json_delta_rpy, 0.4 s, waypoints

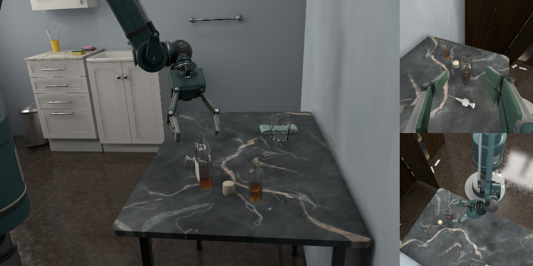R 574 -446 144, -32 -69 -65, -91 42 0, 106. Camera 8 -1247 518, 54 76 -36, 80 -60 -5

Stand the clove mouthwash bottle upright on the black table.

{"arm": {"position": {"x": 9.2, "y": 19.9, "z": 32.3}, "rotation": {"roll": -0.6, "pitch": 0.1, "yaw": 0.3}}}
